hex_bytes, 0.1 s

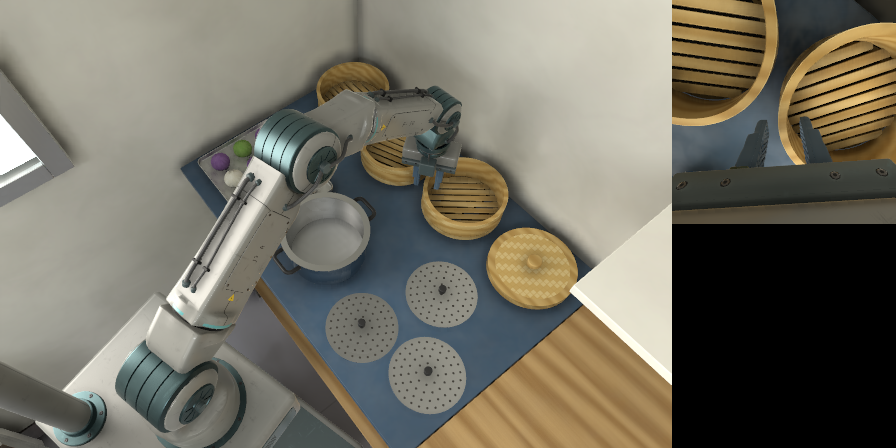R 147 970 679, 1 100 0, 95 -1 -30, 34. Camera 1042, -5 86 51, 100 5 0

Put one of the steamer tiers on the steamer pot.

7FE7FC875800800800B0D
